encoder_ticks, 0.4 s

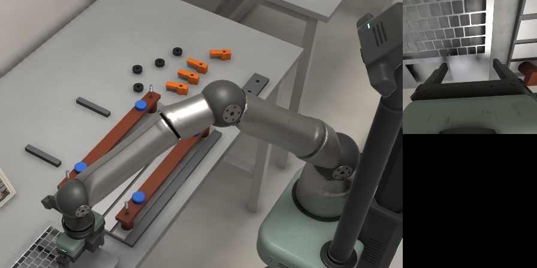R joints -42 47 20 70 -16 65 62, 419 513 25, 0 0 -100, 1 -100 0, 110. Torso joints 448. Base. Camera -190 1128 1349, 32 -60 -73, -85 -52 5
1569,2586,2278,2850,1864,2788,2757,110,448,0,0,2048

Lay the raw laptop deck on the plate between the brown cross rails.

1568,2591,2276,2859,1863,2775,2758,93,448,0,0,2048
